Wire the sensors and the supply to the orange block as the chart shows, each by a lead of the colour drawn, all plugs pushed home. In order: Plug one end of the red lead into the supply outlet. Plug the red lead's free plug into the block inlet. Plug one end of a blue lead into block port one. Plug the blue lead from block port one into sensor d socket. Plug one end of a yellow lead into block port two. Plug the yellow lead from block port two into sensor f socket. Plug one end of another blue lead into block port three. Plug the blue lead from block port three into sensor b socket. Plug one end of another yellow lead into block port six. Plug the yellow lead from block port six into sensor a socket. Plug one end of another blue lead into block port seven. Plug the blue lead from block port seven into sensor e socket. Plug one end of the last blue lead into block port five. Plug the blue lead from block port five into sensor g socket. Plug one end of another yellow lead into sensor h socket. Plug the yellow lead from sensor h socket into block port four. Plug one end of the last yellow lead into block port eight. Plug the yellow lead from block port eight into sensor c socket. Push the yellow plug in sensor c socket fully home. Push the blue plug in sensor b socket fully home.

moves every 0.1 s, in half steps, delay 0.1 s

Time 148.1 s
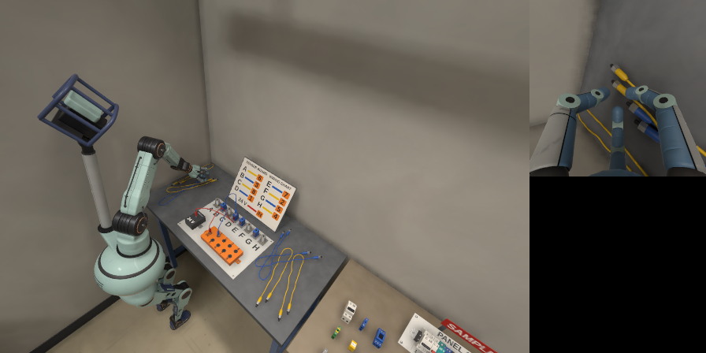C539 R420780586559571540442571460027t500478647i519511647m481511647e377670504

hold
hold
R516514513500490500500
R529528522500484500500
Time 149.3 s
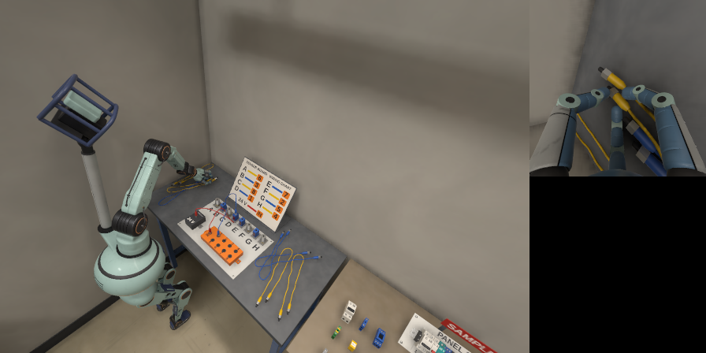C539 R425789589555570544445571456023t500478647i517505645m482508646e381676509

Ri502509503m499503502
Ri503510503m499504501
Ri503511504
Rt500497500i493501502m501502501
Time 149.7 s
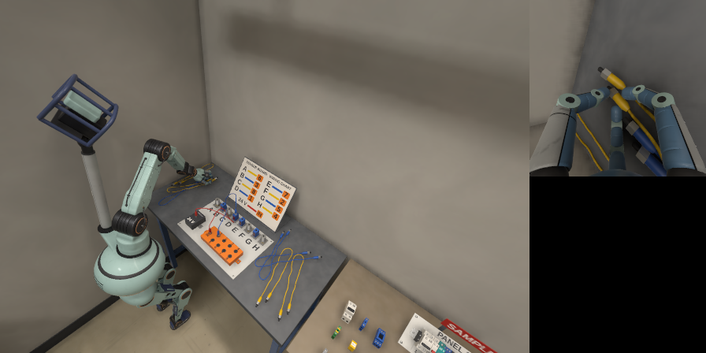C539 R425789590555570544445571456023t500478647i517506645m482508646e381676509

Ri485495496m510496501
Ri484495494m516494495
Ri484495492
Ri480497489m512498494
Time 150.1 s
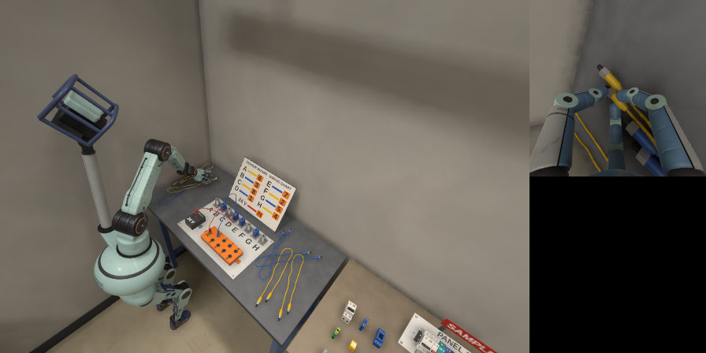C539 R425790590555571544445571456016t500475647i510500644m486503646e382677510

Ri480499489
Ri481501491
Ri483501491m514499494
Ri484501492
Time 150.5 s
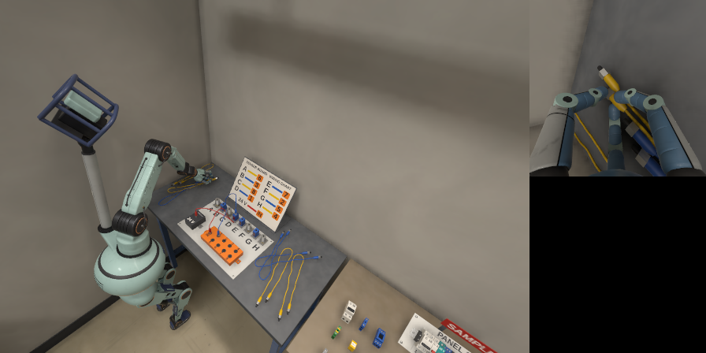C539 R425790590555571544445571456016t500475647i507499643m484503646e382677510

hold
hold
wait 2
R500500500t500499499i516514504m492509500
R500498500i521517504m490511500
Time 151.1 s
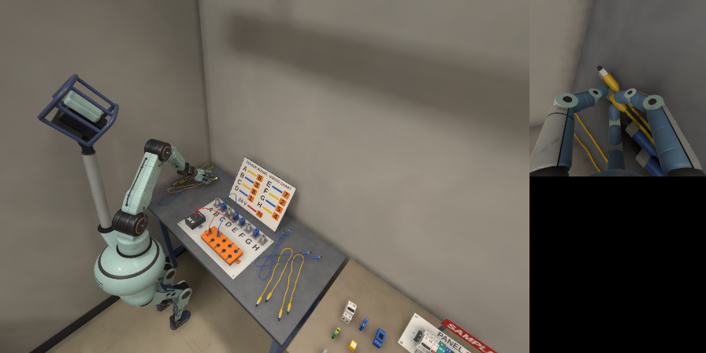C539 R425790590555571544445571456016t500475647i507499643m484503646e382677510

R498494500t500499500i522519504m490512501
R496494497i519518503m492511501
R496492497i514516503m495509501
R497488495i510514503m498506501
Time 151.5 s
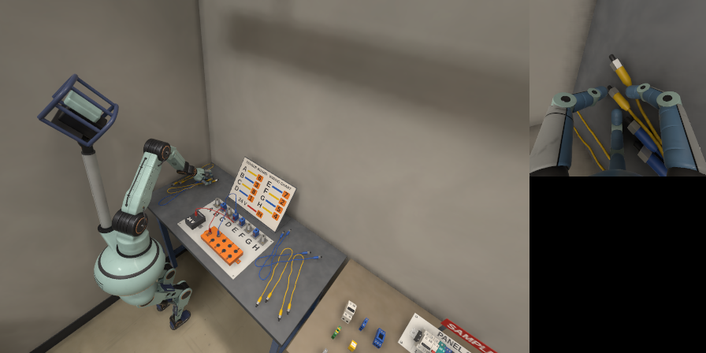C539 R425788590555570545445571456039t500474647i525512645m475514646e381675508

R490480490m501501501
R482474487i503507502m504496500
R480470486i499502502m504495500
R482472487i492493500m503496500
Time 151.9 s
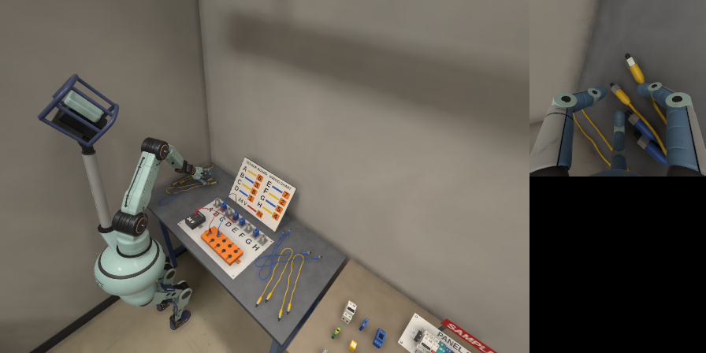C539 R422783587555570544445571456047t500474647i532523648m476516647e379671505

R490484490i491490499
Ri492491498
hold
Rm500499500
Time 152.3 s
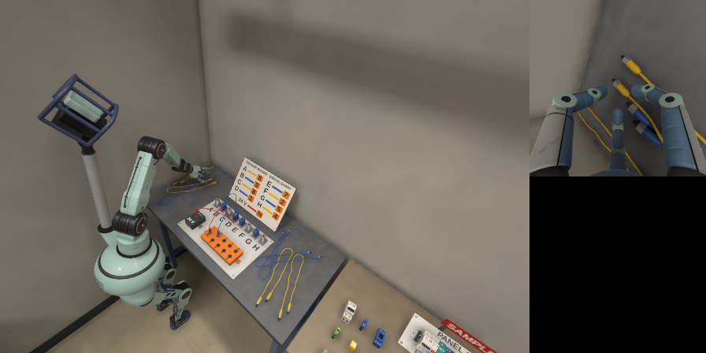C539 R420780586555570545445571456038t500474647i525515647m478513647e378669503

hold
hold
R514514515t500504498i496498498m505497498
R528528526t500515494i482490492m518490491
R524532523t500505498i494497498m507496497
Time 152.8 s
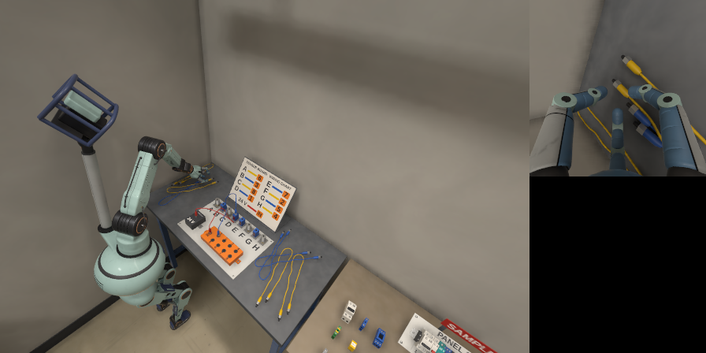C539 R422782588555571544445571456031t500476646i520512645m480511646e380672506

R510528510t500514494i483490491m517490491
R504524503t500499501i501500501m499501502
R504518503t500508497i489494495m510494495
R504516503t500490505i511507507m488507507
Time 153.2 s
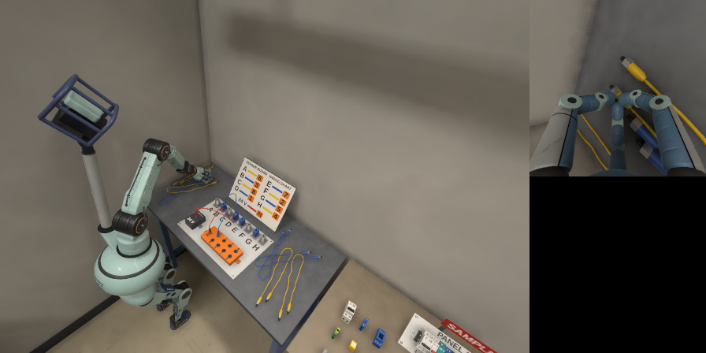C539 R425788590555571544445571456004t500487642i508504640m493503640e381676509

R504516503i512509507m486511508
Ri515513509m482515510
Ri507505503m480516510
Ri503505502m494506503
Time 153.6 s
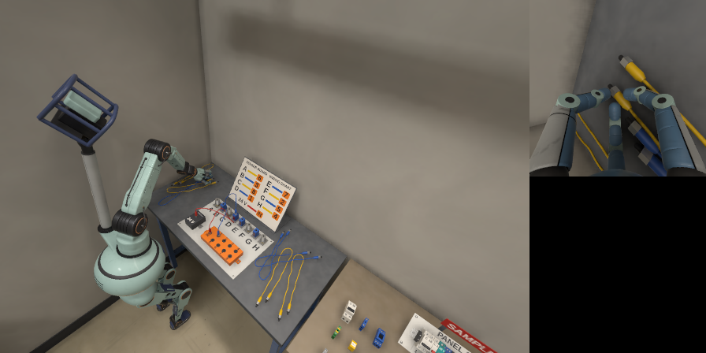C539 R425789590555570544445571456023t500479646i517507646m483508646e381677510

R500508500m495506502
Ri504506502m496507502
Rt500497500i491497501m510498501
Ri484494494m516494495
hold
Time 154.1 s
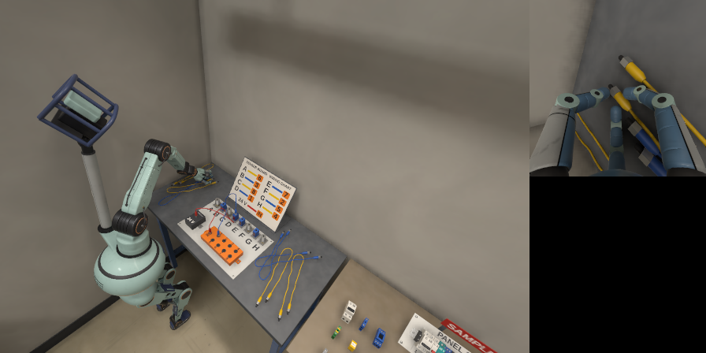C539 R425790590555570545445571456021t500477646i515506646m484506647e381677510

Ri490499496m509500497
Ri490501497m509503498
Ri491501497
Rm508503497
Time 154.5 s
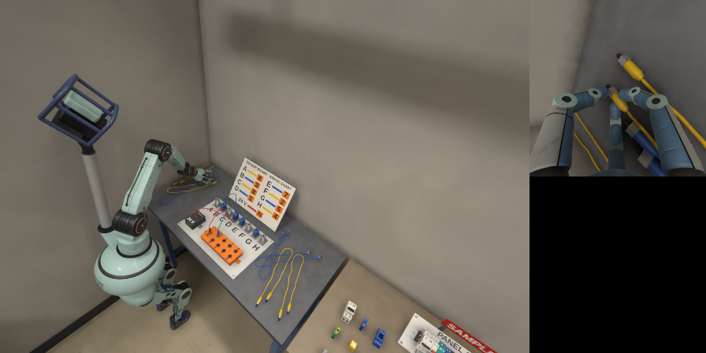C539 R425790590555570544445571456018t500475646i512503646m487503646e382677510

hold
hold
Rm508502498
hold
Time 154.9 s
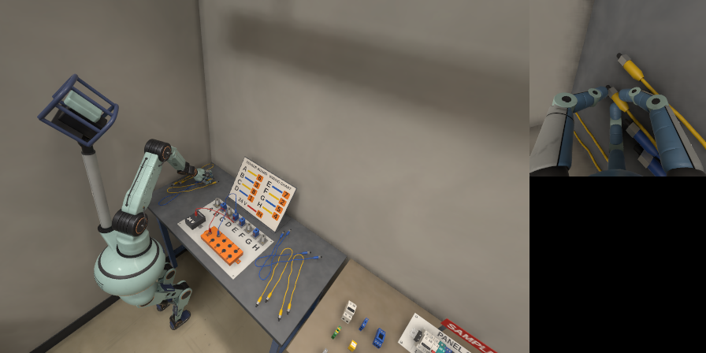C539 R425790590555570544445571456018t500475646i512504646m487504646e382677510

R500502500
hold
hold
R500492500
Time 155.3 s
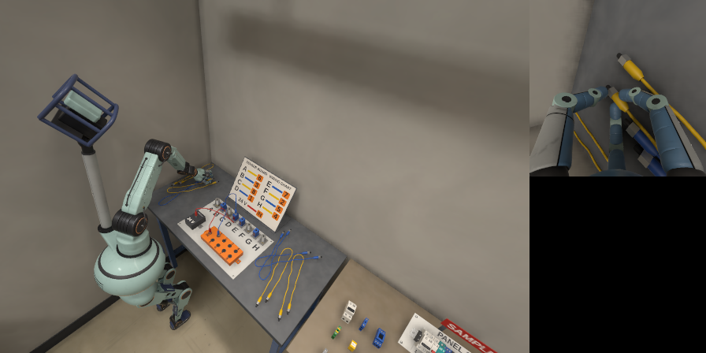C539 R425790590555570544445571456018t500475646i512504646m487504646e382677510

R500478500
R500460500
R500444500500502502500
R500426500502506509500
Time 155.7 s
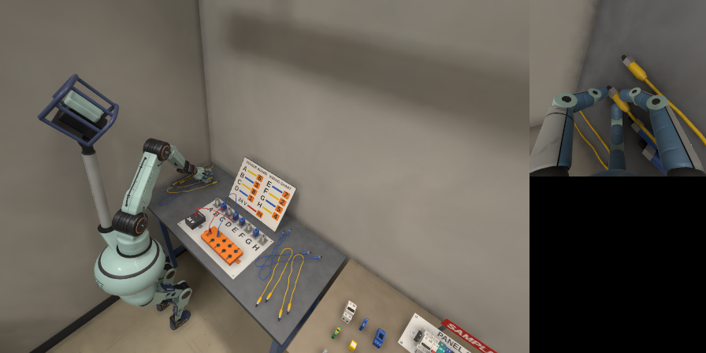C539 R425784590555571544445571456019t500475646i512504646m486506647e381673506

R500414500503512517500
R501408494504518523500
R503410486505522527500
R500414467506526532500
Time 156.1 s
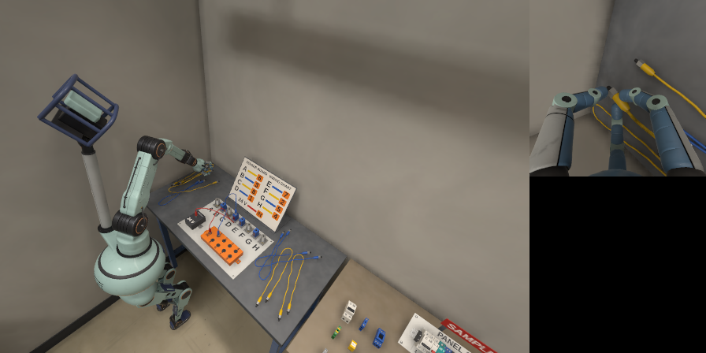C539 R425765589550577541432564464019t500475646i512504646m486506647e379663495

R497420449508528534500
R498436424508526534500
R498454402506526534500
R500472390504526533500
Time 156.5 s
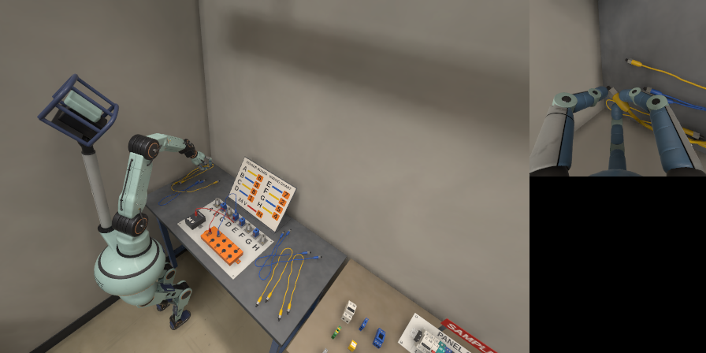C539 R425751579539584538415548481019t500475646i512504646m486507647e378655482

R502484382504524531500
R504494381503522529500
R509498377503522527500
R514500379503520525500
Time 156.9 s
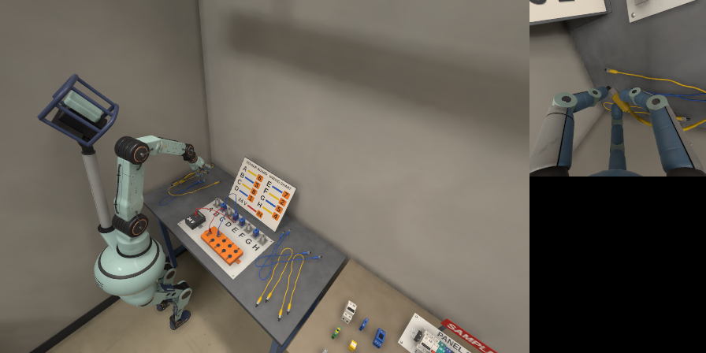C539 R425746554525590536404528499019t500475646i512504646m486507647e375648464

R518502381503518525500
R523504386502518523500
R528504391502518523500
R534504394502518523500
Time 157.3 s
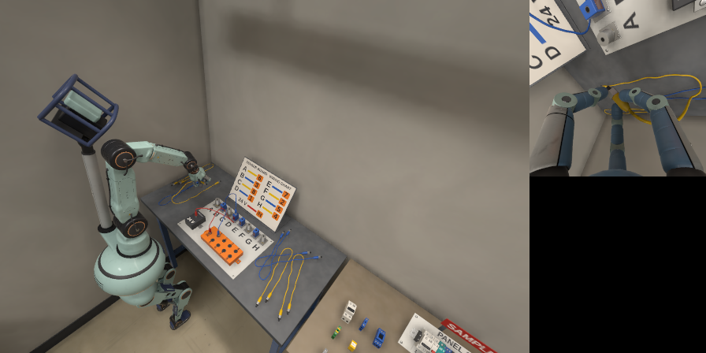C539 R429746526513592537401508515019t500475646i512504646m486507647e367644450

R537502397502516521500
R541502400500516520500
R545502401500516520500
R551502402502516521500
